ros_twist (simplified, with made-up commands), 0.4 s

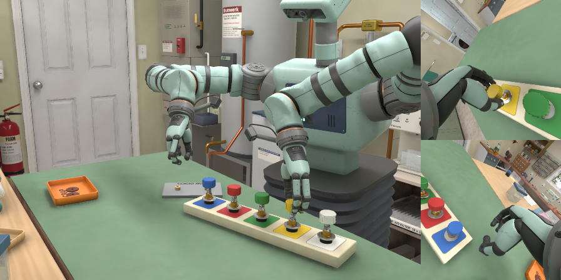R 536 -105 979, -5 17 -98, 96 29 0, 15, tips 14 20 91, 14 59 92, 5 37 62. L 497 171 943, -1 -1 -100, -59 -81 1, 33, tips 13 -16 104, 20 -62 105, 6 -62 105. Base. Camera 1191 576 1263, -72 -65 -23, -67 74 0

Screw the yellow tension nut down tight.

right_twist: {linear: {x: -0.001, y: -0.004, z: 0.000}, angular: {x: 0.00, y: 0.00, z: 0.00}}
right_gripper: {position: 0.016}
right_thumb: {thumb_x: 0.000, thumb_y: 0.000, thumb_z: 0.000}
right_index: {index_x: 0.000, index_y: 0.000, index_z: 0.000}
right_middle: {middle_x: 0.000, middle_y: 0.000, middle_z: 0.000}
left_twist: {linear: {x: 0.002, y: -0.001, z: 0.006}, angular: {x: 0.01, y: -0.03, z: 1.37}}
left_gripper: {position: 0.023}
left_thumb: {thumb_x: 0.000, thumb_y: -0.014, thumb_z: 0.000}
left_index: {index_x: 0.000, index_y: 0.012, index_z: 0.000}
left_middle: {middle_x: 0.000, middle_y: 0.012, middle_z: 0.000}
cmd_vel: {linear: {x: 0.000, y: 0.000}, angular: {z: 0.000}}
